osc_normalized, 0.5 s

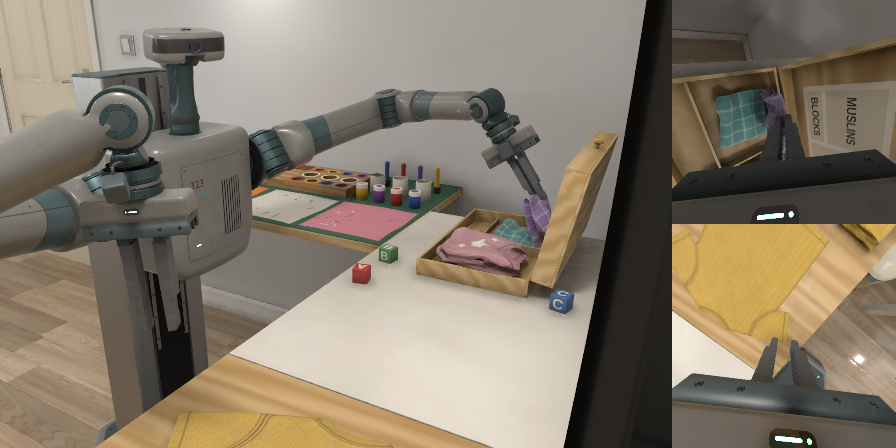R 434 -444 182, 8 0 -100, -86 -50 -7, 24. L 685 532 126, 58 0 -82, 82 0 58, 6. Base. Camera 980 -897 549, -49 80 -33, 85 52 -1

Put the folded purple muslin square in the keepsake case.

[0.000, 0.000, 0.000, 0.000, 0.000, 0.000, 0.63, -0.113, -0.004, -0.120, 0.006, -0.063, 0.001, 0.89, 0.000, 0.000, 0.000]
